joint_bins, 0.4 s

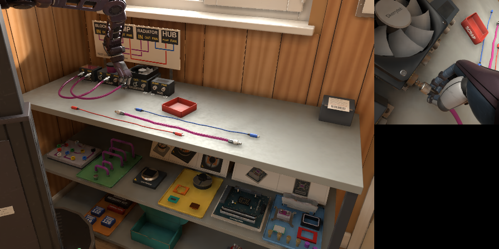R joints 69 75 -119 79 -95 57 -30, 314 -496 38, 23 25 -94, -74 -58 -33, 7, tips 12 28 104, 21 47 106, 5 48 105, -9 36 47, -18 35 43. Torso joints 734. Base. Camera -1096 -247 592, 81 -34 -48, -37 -93 2

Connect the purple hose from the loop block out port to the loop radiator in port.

127 126 129 120 133 128 122 0 128 128 128 128 128 128 128 128 128 128 128 128 128 128 128 128 128 128 128
